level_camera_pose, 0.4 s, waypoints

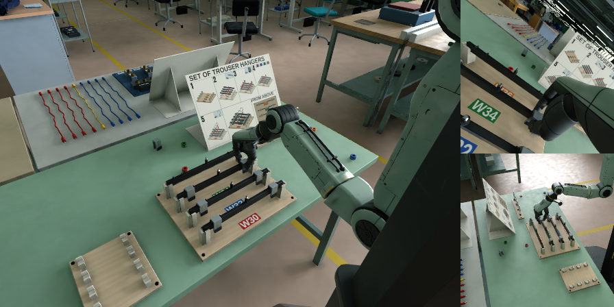R 59 630 723, 0 100 0, -58 0 81, 7, tips 19 37 148, 21 73 150, 8 54 76, -14 52 67. Base. Camera 709, 1 63 77, 100 -2 0
R515657431500600500442500581007t500500500i500500500m500500500r500500500 B500500500

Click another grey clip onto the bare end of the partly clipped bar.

R517642432500600500439500580021t501491500i499510500m500498506r500497508
